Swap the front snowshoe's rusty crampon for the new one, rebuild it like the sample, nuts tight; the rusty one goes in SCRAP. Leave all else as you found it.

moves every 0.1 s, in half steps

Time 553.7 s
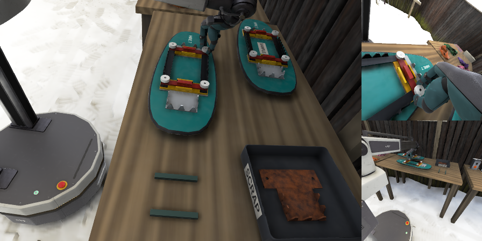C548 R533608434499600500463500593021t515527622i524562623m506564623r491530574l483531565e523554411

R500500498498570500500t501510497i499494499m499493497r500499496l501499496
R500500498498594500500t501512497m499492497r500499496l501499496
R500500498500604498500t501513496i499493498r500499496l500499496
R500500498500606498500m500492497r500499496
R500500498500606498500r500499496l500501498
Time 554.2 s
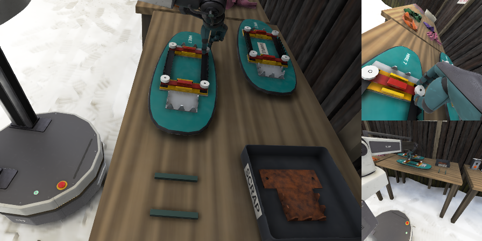C548 R533608434498600499545501589020t514528622i524562623m506563623r492529569l483530559e500554409

R500500498500608498500i499494499r500500496
R500500498500608498500
R500500498498608498500
R500500500498606498500t503511497m499490496r500500497l501500500
R500500500498602498500
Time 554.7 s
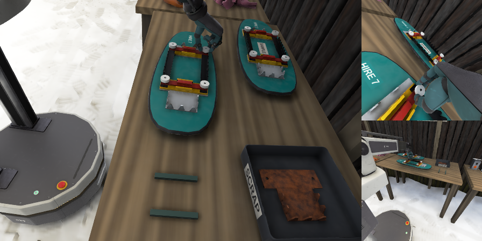C548 R533608434498600501600502509020t514529621i524562623m506564623r492529566l483531557e482553426

R500500498498604498500
R500500498498606498500
R500500498498608498500
R500500498498608500500
R500500498498608502500
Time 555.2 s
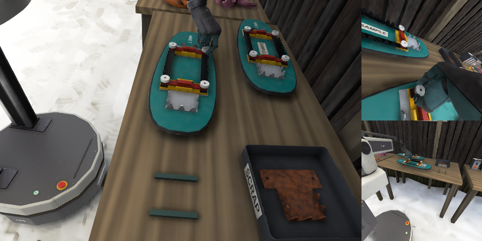C548 R534608434500600501562501422019t515529621i524562623m506564623r492528565l484531556e489553448

R500500500496608503500
R500500500496608503500
R498498500498608500500
R498498500498580500500
R500498500498536502500
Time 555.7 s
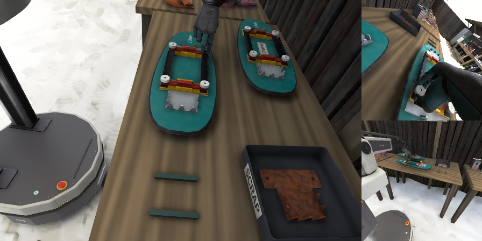C548 R534608433501600500473500404019t515528621i524562623m506564623r492528565l484531556e513554456

hold
hold
Rt500508498i499495499m500493498
Rt500502500i500499500m500498500r500500499
R498496502502498502500t500499500i500501500m500501500r500500499l500500499
R498494502502494502500r499500500l499500500
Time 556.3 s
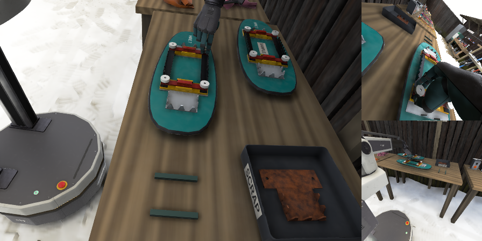C548 R534608433499600500470500405022t515528622i524563623m506565624r492528565l483531556e514554456

R500494500500480500500t500499500i499500500m500500499r499500500l500500501
R500494500500460500500t500499500i499500500m500500499r501500500l500500501
R498496500500430500500t500497500i500502500m500503500r501500500l501500500
R500498500502404500500t500495500i500506500m500506500r500500503l501499504
R500498500502394500500t500497500i500507499m500506500r499499505l500500504
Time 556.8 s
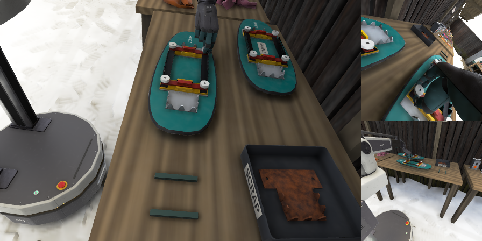C548 R534607434499600500521501402029t515524622i524567624m506569623r492528566l483531557e501553454

R498500498500392498500t500499500m500503499r499502508l499501509
R498500498502390498500t500501500i500502499r499502507l499501506
R498500498502392500500i500499500m501499500r500501504l500500506
R500498498502392500500r500501503l500500505
R499498496502392500500r500501503l500501502
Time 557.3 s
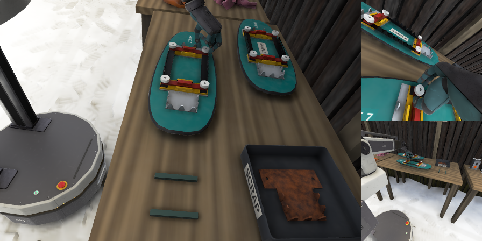C548 R533607434498600499595502468033t515524622i524571623m506571623r492530575l482531567e482552437

R499498496504394497500l500501502
R499500496504396497500r500501501l500501502
R501500496504396499500l500501503
R502498498504392501500
R502498498504390501500
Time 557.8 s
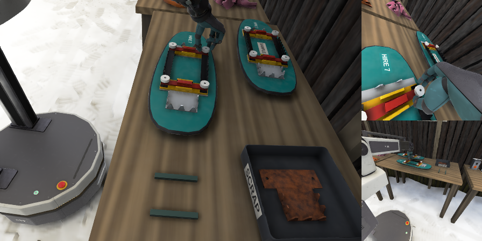C548 R533607434499600499584502554032t515524622i524571623m507571623r491531578l482532570e489552415

R504498497504390501500
R503500495502392502500
R501502496502392502500
R502504498502390502500
R502506498503396504500
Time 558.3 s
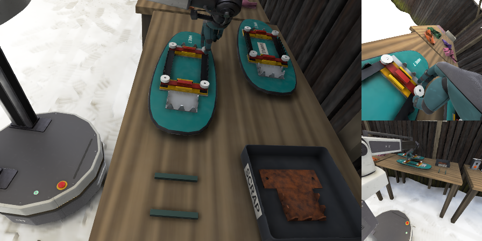C548 R533607434501600499486501599032t515524622i524571623m507571623r491532578l482532570e516553409

R502504498501434504500
R502500498501476504500
hold
hold
R500500500500500500500t500501500i500499500m500498500
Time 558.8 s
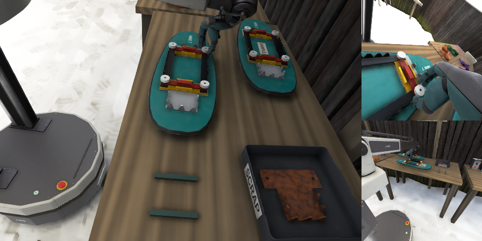C548 R533608433499600500458500591032t515524622i524571623m507571623r491532578l482532570e524554411

Rt500504500i500495500m500495500
Rt500504500m500495500
Rt500504500i500495500m500495500
Rt500499500i500495500m500495500
Ri500495500m500495500
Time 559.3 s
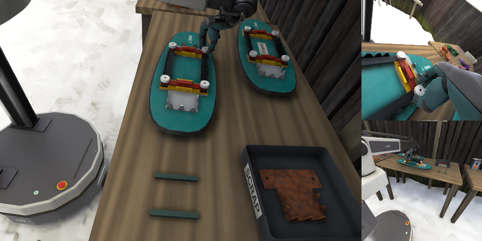C548 R533608434499600500458500591023t515526622i524564623m507565623r491532578l482532570e524554412

Ri500495499m500499500
Ri500498500
Rt500506499i499498500m499496499
Rt501511497i499496499m499493497r500499496l501499497
R502500498500502500500t501509498m500494498l501499496
R502500498500522500500t501510498i499495499m500494498r500499496l502499496
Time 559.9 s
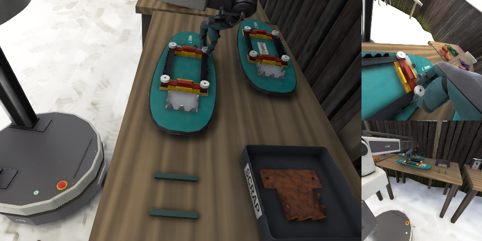C548 R533608434499600500458500591020t515527622i524562623m506563623r492531577l482532568e524554412

R501500496500548498500t500509498r500499496l502500496
R499500496500576498500r500499496l501500496
R500500498500596498500t500509497i499493498m499492496r500499496l501499496
R500500498500604500500t501511496m499491496r500499496l500499496
R500500498500608500500t502513496i499493498m500490496r500499496l500500496
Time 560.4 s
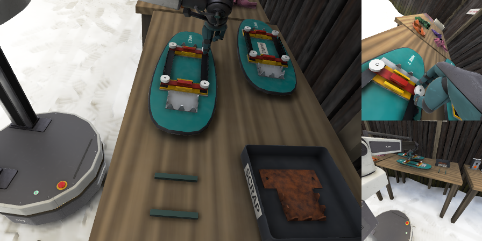C548 R533608434499600499530501595020t514528621i524561623m506564623r492529571l484530561e504554408

R500500498500608498500r500499496
R500500498500608498500r500499496l500500498
R500500498500606498500r500500496
R498500498498606498500
R498500500498606498500
